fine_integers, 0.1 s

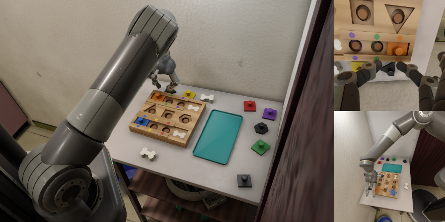R 462 515 99, -6 9 -99, -70 70 10, 30, tips 0 -28 175, 30 107 170, 0 25 178, -30 110 168. Base. Camera 234 -392 914, 16 67 -72, 93 -36 -12
46225,51506,9867,11910,-28802,-1589,3043,0,-2826,17537,3034,10717,16954,0,2547,17764,-3034,11011,16816,0,0,0

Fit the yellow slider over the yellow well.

50890,50607,10118,11418,-29073,-2070,3250,0,-2927,17531,3034,12063,16005,0,2656,17761,-3034,12255,15892,-7,0,-1
